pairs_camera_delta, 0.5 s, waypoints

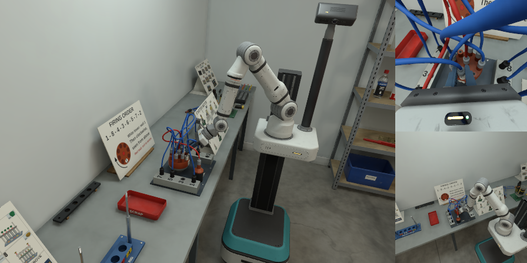R -55 93 1497, -77 59 22, -8 -44 89, 17. Base. Camera 1716, 6 -89 -45

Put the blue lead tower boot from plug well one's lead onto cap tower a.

position x=-4 y=+16 z=+8 rotation rx=-0.3 ry=-0.2 rz=+0.3 grip=-17
